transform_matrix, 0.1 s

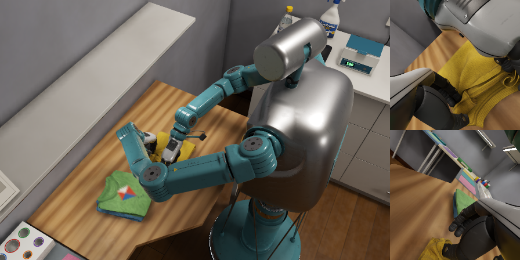R 397 183 37, 1 16 -99, 9 98 16, 25, tips 15 27 124, 21 67 125, 4 67 125. L 509 161 37, 0 12 -99, -1 99 12, 26, tips 15 -26 125, 21 -67 125, 4 -68 125. Base. Camera -48 888 1272, 28 -58 -76, -88 -48 4
right matrix: -0.996 0.087 0.014 0.397 0.088 0.983 0.162 0.183 0.000 0.162 -0.987 0.037; gripper: 0.025; thumb: 0.015 0.027 0.124; index: 0.021 0.067 0.125; middle: 0.004 0.067 0.125
left matrix: -1.000 -0.008 -0.004 0.509 -0.009 0.993 0.118 0.161 0.003 0.118 -0.993 0.037; gripper: 0.026; thumb: 0.015 -0.026 0.125; index: 0.021 -0.067 0.125; middle: 0.004 -0.068 0.125
base: 0.000 0.000 0.000

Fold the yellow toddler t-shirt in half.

right matrix: -0.996 0.086 0.018 0.396 0.088 0.975 0.204 0.183 0.000 0.204 -0.979 0.038; gripper: 0.026; thumb: 0.015 0.026 0.124
left matrix: -1.000 -0.009 0.001 0.509 -0.008 0.985 0.173 0.160 -0.002 0.173 -0.985 0.038
